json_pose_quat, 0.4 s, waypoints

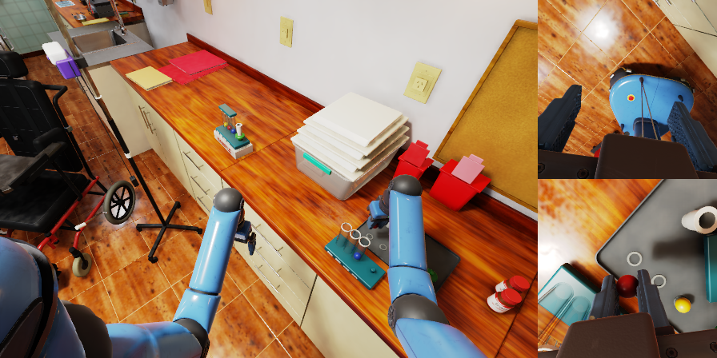R 673 -182 99, 16 5 -99, 34 -94 0, 23. L 478 237 81, 0 0 -100, 0 -100 0, 94. Base. Camera 108 22 829, 66 19 -73, 28 -96 0
{"right": {"position": [0.673, -0.182, 0.099], "rotation": [0.013, -0.981, -0.173, -0.084], "gripper": 0.023}, "left": {"position": [0.478, 0.237, 0.081], "rotation": [0.000, -1.000, 0.000, 0.000], "gripper": 0.094}, "base": [0.000, 0.000, 0.000]}

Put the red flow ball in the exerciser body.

{"right": {"position": [0.622, -0.139, 0.161], "rotation": [0.014, -0.974, -0.213, -0.074], "gripper": 0.019}, "left": {"position": [0.478, 0.237, 0.082]}, "base": [0.000, 0.000, 0.001]}
